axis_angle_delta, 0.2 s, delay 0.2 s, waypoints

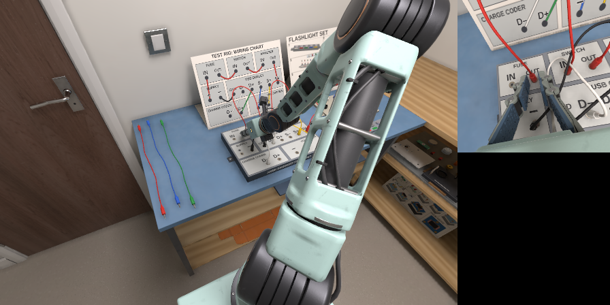R 557 -231 66, 65 1 -76, 2 -100 0, 21. Base. Camera -8 103 683, 61 -27 -75, -41 -91 0

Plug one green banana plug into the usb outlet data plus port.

position: -1.3 0.1 6.1; rotation: -0.98 -0.04 -0.21 0.2
base: 0.0 0.0 0.0
